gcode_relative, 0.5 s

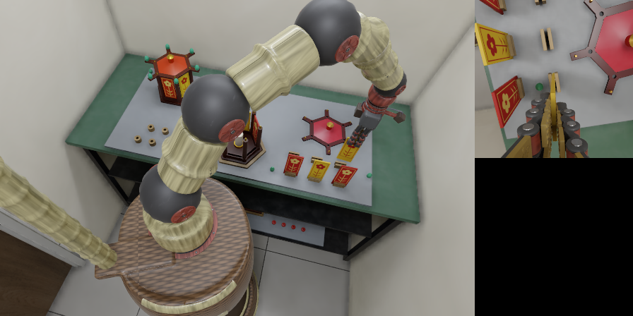R 264 -619 195, 0 -1 -100, 85 -52 0, 4. Base. Camera -259 -82 1039, 52 -11 -84, -19 -98 2

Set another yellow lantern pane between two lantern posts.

G91 G1 X12.6 Y37.8 Z61.3 A-0.1 B0.0 C-20.3 S0.0
